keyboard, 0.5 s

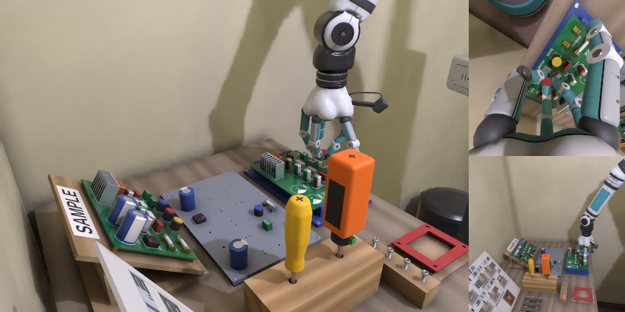R 186 355 708, 0 100 0, -98 0 -21, 11, tips 0 -12 146, 90 -30 145, 8 11 146, -8 11 145, -89 -29 145. Base. Camera 420, -1 45 89, 100 3 0

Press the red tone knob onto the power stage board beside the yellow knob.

> d2 f4 x10
